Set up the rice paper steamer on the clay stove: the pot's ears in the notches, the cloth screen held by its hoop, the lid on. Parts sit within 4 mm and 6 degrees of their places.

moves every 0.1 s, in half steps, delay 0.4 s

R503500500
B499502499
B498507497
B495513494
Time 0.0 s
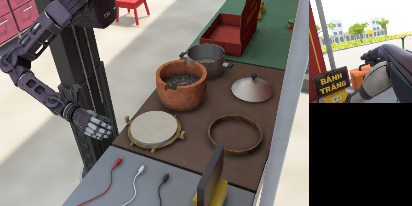C540 R447685444588547499520460411081t513490603i518589604m503590605r489590602l476588586e357661509

B492520492
B490528489
B488534486
R502498506 B485540483
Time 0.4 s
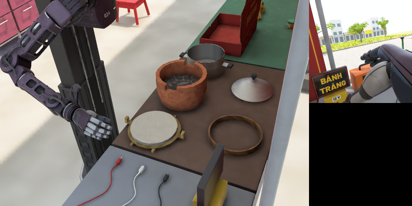C540 R446685445588547498520460411081t513490603i518589604m503590605r489590602l476588586e357661511

B483545481
B482551478
B481555476
B479559475
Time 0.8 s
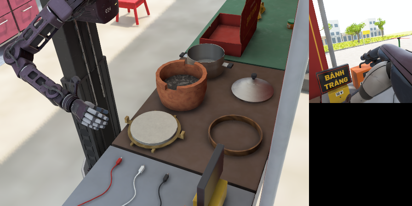C540 R442685457588547495517460410081t513490603i518589604m503590605r489590602l476588586e355661524

B478562474
B477566473
B477567472
B476569471
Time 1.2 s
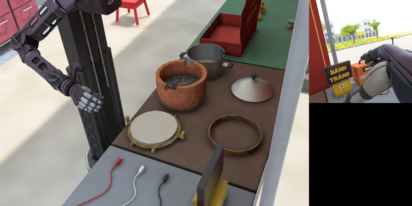C540 R435685480588547489511460409081t513490603i518589604m503590605r489590602l476588586e353661551

B476569471
B475569471
B475569471
B476568471
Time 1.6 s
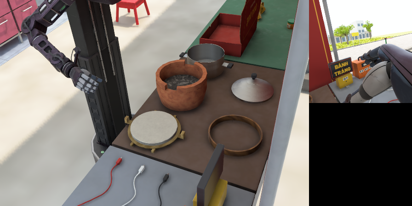C540 R429685508586547482503460409081t513490603i518589604m503590605r489590602l476588586e353661585

B477566472
B478562474
B479560475
B481555477
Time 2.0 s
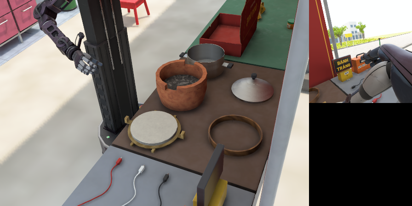C540 R425685538585547475495460409081t513490603i518589604m503590605r489590602l476588586e355661621

B482550479
B484545481
B486539483
B488533486
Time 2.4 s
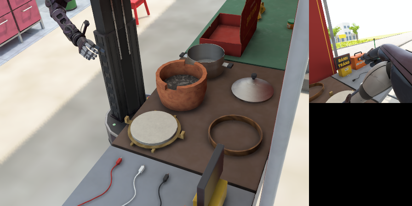C540 R423685565582547468488460409081t513490603i518589604m503590605r489590602l476588586e361661654

B490527489
B493520492
B495514494
B497507497
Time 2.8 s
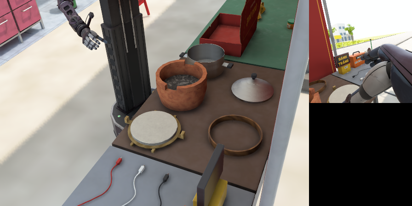C540 R424685583581547464484460410081t513490603i518589604m503590605r489590602l476588586e366661678

hold
hold
hold
hold
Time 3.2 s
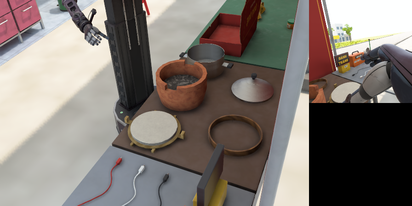C540 R424685593580547462481460411081t513490603i518589604m503590605r489590602l476588586e369661689

hold
hold
hold
R502500499
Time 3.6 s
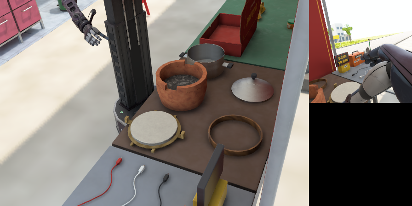C540 R424685592580547462481460410081t513490603i518589604m503590605r489590602l476588586e369661690

hold
hold
R503502500
R503512500e500512500
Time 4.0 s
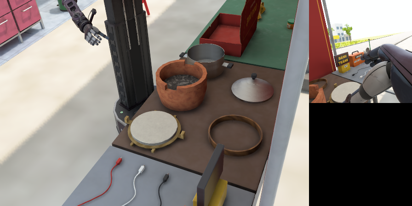C540 R424685593580547462481460410081t513490603i518589604m503590605r489590602l476588586e369661690

R503528500e499528498
R503542500e500544500
R503552500e503552500
R503554500e504552499
R503548500e502548499
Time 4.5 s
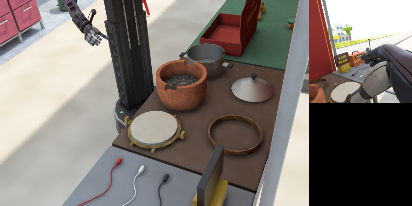C540 R424686592580547462481460410081t513490603i518589604m503590605r489590602l476588586e370662690

R503544500e500544497
R503536500e496538498
R503520500e495524497
hold
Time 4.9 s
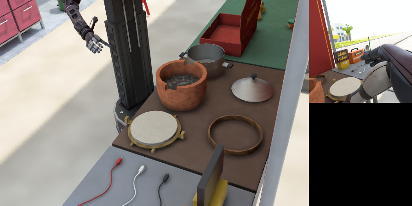C540 R424696592580547462481460410081t513490603i518589604m503590605r489590602l476588586e370672690

hold
hold
hold
hold
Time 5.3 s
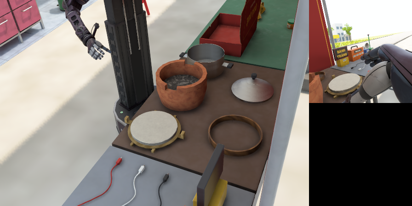C540 R424704592580547462481460410081t513490603i518589604m503590605r489590602l476588586e370679690

R507500499
R519500497498498501500
R540502495496496501500
R566502491491496502500
R590500489491492505500
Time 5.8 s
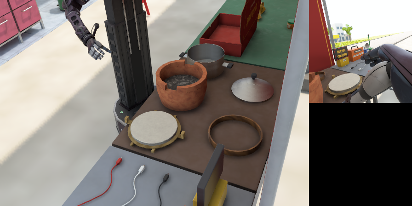C540 R424704592580547462481460410081t513490603i518589604m503590605r489590602l476588586e369679690

R613496491489488509500
R631492497488484513500e539534441
R646488508487480516500e549538437
R659484521485472523500e553532429
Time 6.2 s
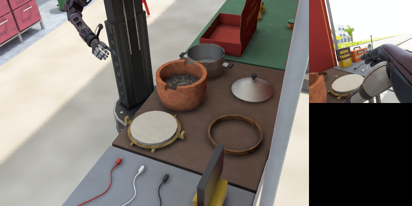C540 R429704592580547462483458411081t513490603i518589604m503590605r489590602l476588586e372683687

R662478536482464528500e555522422
R656476552479456534500e556512421
R645474566476450536500e556504421
R630474579471446537500e552494422
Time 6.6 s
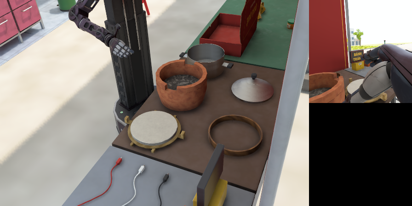C540 R458703590580550467497449414081t513490603i518589604m503590605r489590602l476588586e380690675

R609478586467444536500e546486427
R585482585466446534500e540480435
R563484581466448531500e535478442
R544488570469454526500e528478453
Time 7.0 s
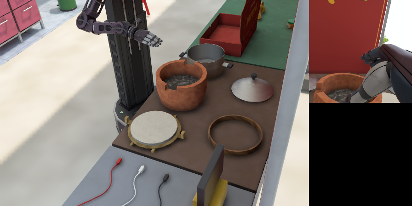C540 R490699600575564481533440427081t513490603i518589604m503590605r489590602l476588586e393695659

R529492556474462519500e519480463
R516496541482472513500e512484474
R508498525491484508500
R503500510497494503500
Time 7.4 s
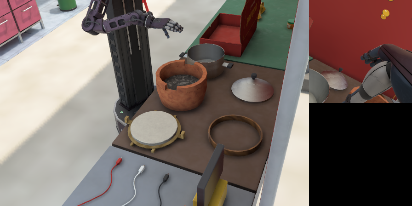C540 R508695617562578490570440462081t513490603i518589604m503590605r489590602l476588586e402692646

R503500503
hold
hold
hold
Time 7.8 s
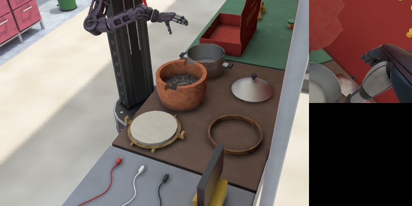C540 R512695626555583491582444486081t513490603i518589604m503590605r489590602l476588586e406689640

hold
hold
R503500503
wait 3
Re505512512
Re516534531
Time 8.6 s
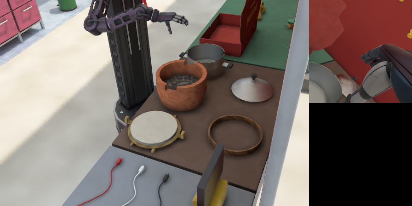C540 R513695626555583491582444486081t513490603i518589604m503590605r489590602l476588586e406689640

Re526548546
Re535552554
Re542552556
Re549548558
Re553542557
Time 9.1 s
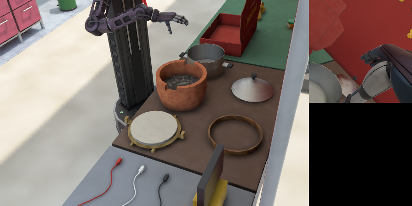C540 R513695626555583491582444486081t513490603i518589604m503590605r489590602l476588586e408693643

Re537526537
hold
hold
R509518498500492503500t500502501i500498501m500498500r500498500l500498501
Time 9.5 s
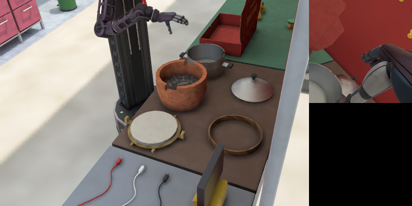C540 R513695626555583491582444486081t513490603i518589604m503590605r489590602l476588586e416703655

R519542495500484506500t500512501i500488501m500488500r500488500l500491504
R528564490498476510500t500511501m500488500r500488500
R532576489499472511500t500513500i500488500m500488500r500489500e518486469
R534582487500470513500t500511500i500490500m500488500r500488500l501491503e531488471
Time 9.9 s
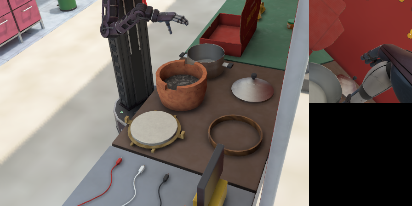C540 R513695626555583491582444486081t513490603i518589604m503590605r489590602l476588586e421707660

R535578489500470513500t500512500i500488500m500488500r500488500l501481502
R529562491499476508500t500513500i500489500m500488500r500488500
R519546495498482507500t500512500i500489500m500488500r500488500
R509524498t500503500i500498500m500499500r500494500l500499500
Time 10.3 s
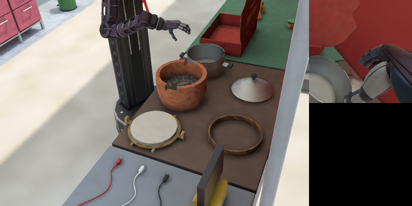C540 R517707624551586499586449500063t513501605i518576605m503578605r490578602l476579590e422704654

Rt501515497i500491498m500496499r500495500l500499500
R500500503500500500500t500501500i500497500m500499500
Rt501514496i500490498m500493498
Rt499497501i500501501m500497500
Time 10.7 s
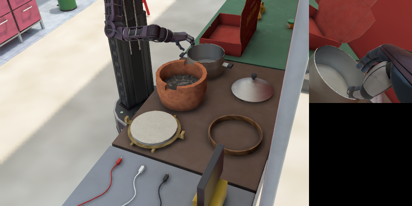C540 R523721622544589508588455516034t513516605i518563606m503563605r490563602l477561592e430702649

R501502502t500507498i500497499
R501518502t499494502i500504501
R501536504t500495501
R500546506
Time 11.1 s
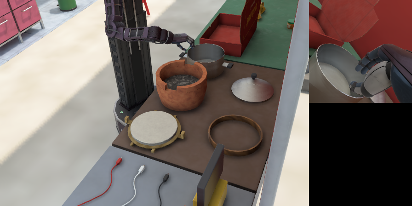C540 R523722622543590508588456517021t513524604i518556605m503559605r490558602l477560592e430702649

R498550504
R500546503
R500538503
R500530503
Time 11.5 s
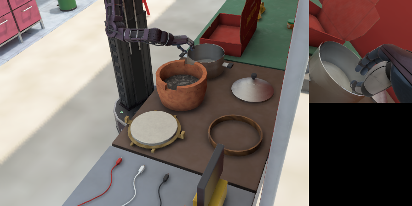C540 R523726622543590508588456517021t512524604i518557605m503558605r490558602l477560592e431703650

R501524502
R501514502
hold
hold
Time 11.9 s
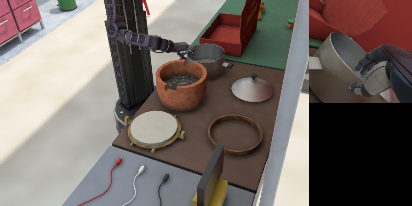C540 R523734623543590508588456517024t513521604i518558605m503558605r490558602l477560592e432704652

Rl499499500
hold
R500500500501500502500
Rt500505500i500495500m500496500r500494500l499500500
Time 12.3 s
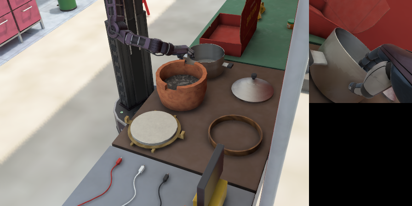C540 R523739623543590508588456517024t513521604i518558605m503558605r490558602l477561592e433705653

Rl499500500
Ri500495500m500496500r500494500l500499500
Rt500504500i500494500m500496500r500494500l500499500
Rt500503500i500495500m500496500r500494500
Rt500503500i500494500m500496500r500499499
Rt500504500i500494500m500495500r500500499
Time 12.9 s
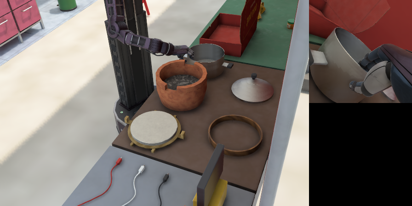C540 R523739623543590509588456517018t513524604i518554605m503555605r490554602l477561592e433704653

Ri500494500m500495500
Rt500504500m500495500
Rt500499500i500498499m500495500
R500500503t500506498i499491497m500499499r500499500
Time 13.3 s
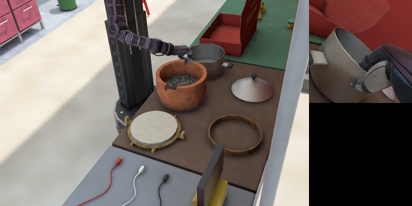C540 R523739623543590509588456517008t513528604i518548606m503550605r489550603l477561592e433704653

Rt502521491i498485494m500496497r500498499l500499500
Rt504533483i498480491m501493495r500496499l500498500
Rt505535480i499479490m501491495r501496498l500498500
Rl500498500
Rt505533480r501496499l500498500
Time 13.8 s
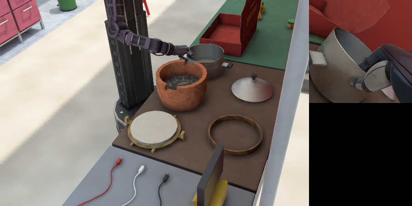C540 R523739622543590509588456517004t513529605i518546606m503545606r489551602l477561592e433704653

Rr500497499l500498500
Rl500498500
hold
R500488503
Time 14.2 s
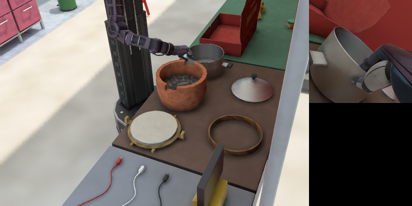C540 R523739622542590509589457517000t513532604i517543606m504544604r490549601l477559592e433704653

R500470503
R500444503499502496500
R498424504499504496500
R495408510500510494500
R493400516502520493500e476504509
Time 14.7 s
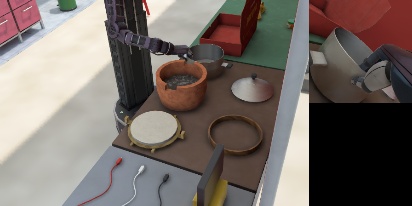C540 R523738623541591509589458517000t513532604i517544606m505543604r490548601l477558592e432704652

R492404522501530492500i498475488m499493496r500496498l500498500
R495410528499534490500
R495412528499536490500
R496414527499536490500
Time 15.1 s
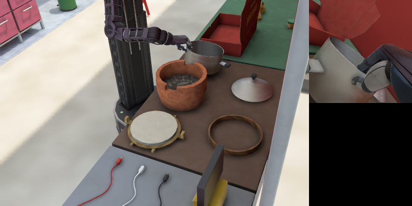C540 R522725623542591507589458514001t513532604i517546607m505544604r490549602l477558592e429703650

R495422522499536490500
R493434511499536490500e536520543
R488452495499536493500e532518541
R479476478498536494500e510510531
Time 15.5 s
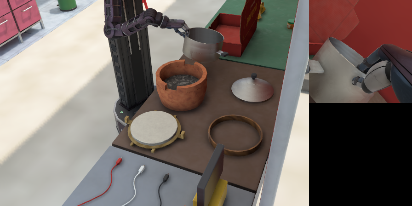C540 R521704628546589494588454490001t512532604i518546607m503544605r489549602l477558592e427706656

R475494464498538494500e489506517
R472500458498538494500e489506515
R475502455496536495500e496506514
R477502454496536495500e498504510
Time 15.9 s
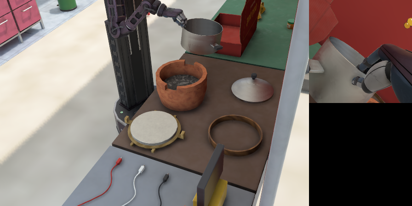C540 R519693628547587484582450470001t512532604i518546607m502544605r489549602l477557592e434709663

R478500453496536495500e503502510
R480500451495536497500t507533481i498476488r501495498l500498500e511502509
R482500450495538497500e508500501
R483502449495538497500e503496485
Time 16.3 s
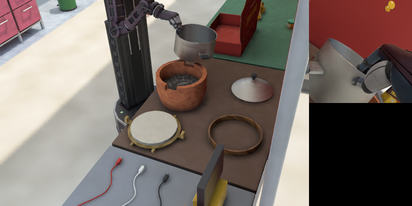C540 R513693617542586469568448448001t512532604i518546607m502544605r489549602l477557592e433710666

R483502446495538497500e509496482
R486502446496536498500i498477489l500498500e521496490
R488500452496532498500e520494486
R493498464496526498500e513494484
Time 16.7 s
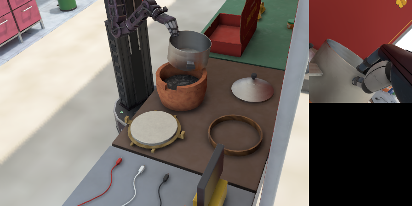C540 R508694606533584458551446433000t512532604i517545606m502544605r490550602l477556592e434710667

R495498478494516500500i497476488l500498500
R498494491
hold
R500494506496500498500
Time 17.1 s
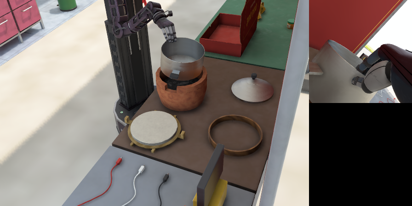C540 R505695595523584450532445423001t513532604i518547607m502544605r490550602l477554592e437709663

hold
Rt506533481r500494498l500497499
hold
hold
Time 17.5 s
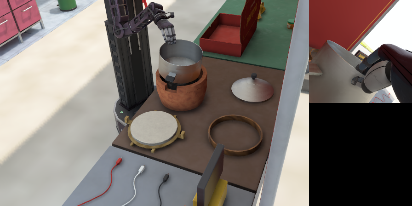C540 R504695592520583448529445422001t513531604i519546606m502544605r490550602l477554592e439708661

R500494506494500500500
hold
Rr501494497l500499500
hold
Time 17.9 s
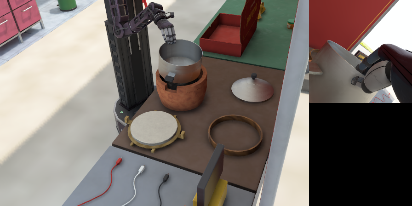C540 R504695592521583448528444422001t513531604i519546607m502544605r489549602l477553592e439708662

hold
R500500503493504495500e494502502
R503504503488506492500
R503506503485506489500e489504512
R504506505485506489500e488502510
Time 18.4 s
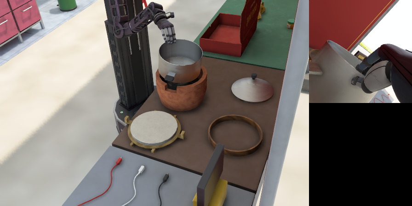C540 R504695592520583447529444423001t513531604i519546606m502544605r489549602l477552591e439708662

R504516505487506490500
R502528506489506493500e487506516
R501542504492504496500e483504514
R500552503e478502508
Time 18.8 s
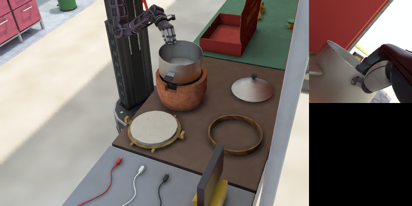C540 R505696592522578442522438425001t513531604i519546607m502544605r489549602l477552592e437709663

R498556504e481504511
R500552506
R500540506
R501526504
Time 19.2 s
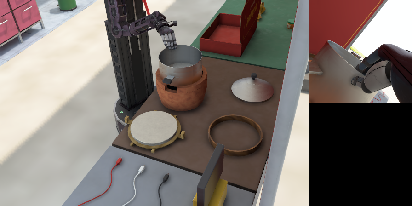C540 R505704592523575438518434427001t513531604i519546607m502544605r490549602l477552592e435710666

R500522506496500498500
R500522506
R498512504
hold
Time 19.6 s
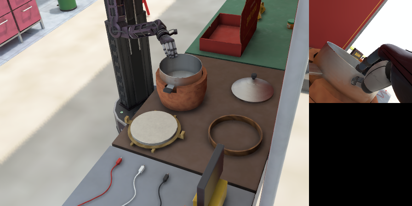C540 R505715592523575438518434427002t513531604i519546607m502544605r490549602l477552592e432711669

Rt504533481r501493497
hold
hold
R501496502497498500500
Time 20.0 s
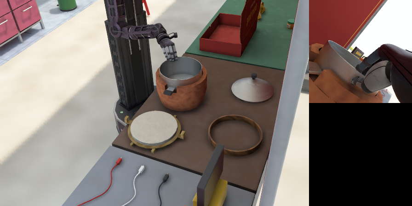C540 R505719592523574437517433428001t513531604i519546606m502544605r490549602l477552591e432712671

R500496500
R500496500497498500500
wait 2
R501498502500500500500t503525488i497481491m501494496r500495498
R501496502t501509497i499493498m501498499r500498499
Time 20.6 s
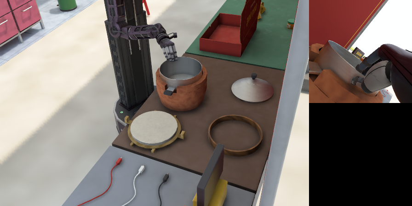C540 R505719592524574438518433428001t513531604i519546606m502544605r490548602l477552591e432711670

Rt500499500i500501500m500501500r500501500l500501500
R503494503t500497500i500503500m500504500r500504500l500503500
R501494504t500496500i500504500m499506500r500505500l500506500
R500494503t500496499i500505498m500508500r500507500
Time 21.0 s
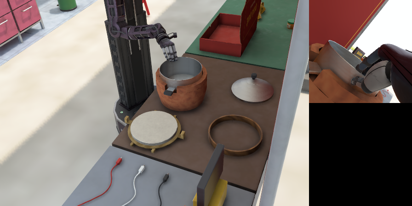C540 R505719592524575438519434427001t513531604i519546606m502544605r490548602l477552591e432711670

R500494503i500511498r500502500l499500500
R501494502t499500500i499509498l500498500
Ri499503499m501501500
Ri499497500
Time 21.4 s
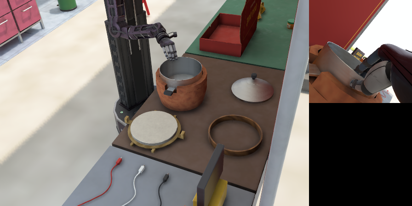C540 R505718592524575438519434428008t513526604i519547607m502547605r490551602l477555591e432711670

hold
Rt500501500
hold
hold
